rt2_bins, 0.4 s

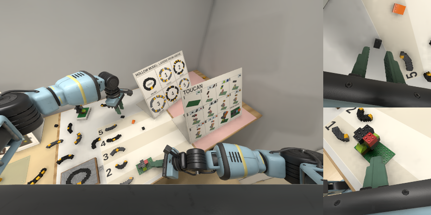R 306 37 18, 10 80 -60, 99 -12 0, 0. L 596 247 71, 0 0 -100, -98 18 0, 29. Base. Head 0 48. Camera 148 0 588, 67 0 -74, 0 -100 0

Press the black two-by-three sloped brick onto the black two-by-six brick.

0 128 128 128 128 128 128 255 127 130 96 128 128 126 203 128 128 128 128 128
